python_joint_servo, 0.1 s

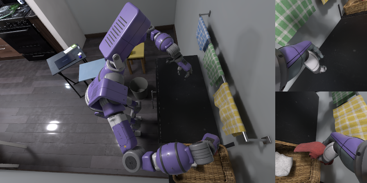R joints 72 62 -22 89 80 -77 -57, 566 -398 984, 30 -27 -92, 50 86 -9, 7, tips 14 31 124, 22 53 126, 4 53 126, -13 47 121. L joints 100 54 -77 116 59 -61 36, 518 130 921, 0 0 -100, -88 48 0, 32, tips 15 -23 124, 21 -70 125, 4 -70 125, -13 -71 122. Torso joints 406. Base. Camera 312 -508 1750, -15 52 -84, 99 4 -15
right.servo_j([1.253, 1.080, -0.380, 1.552, 1.397, -1.343, -1.003])
right.gripper.move(0.007)
right.move_thumb(0.014, 0.031, 0.124)
right.move_index(0.022, 0.053, 0.126)
right.move_middle(0.004, 0.053, 0.126)
right.move_ring(-0.013, 0.047, 0.121)
left.servo_j([1.740, 0.950, -1.350, 2.028, 1.021, -1.071, 0.636])
left.gripper.move(0.032)
left.move_thumb(0.015, -0.023, 0.124)
left.move_index(0.021, -0.070, 0.125)
left.move_middle(0.004, -0.070, 0.125)
left.move_ring(-0.013, -0.071, 0.122)
torso.move(0.406)
base.move(0.000, 0.000, 0.000)

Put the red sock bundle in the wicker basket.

right.servo_j([1.309, 1.052, -0.402, 1.427, 1.360, -1.350, -1.096])
right.gripper.move(0.000)
right.move_thumb(0.015, 0.034, 0.124)
right.move_index(0.021, 0.051, 0.126)
right.move_middle(0.004, 0.051, 0.125)
left.servo_j([1.740, 0.949, -1.350, 2.027, 1.022, -1.071, 0.635])
left.move_ring(-0.012, -0.071, 0.121)
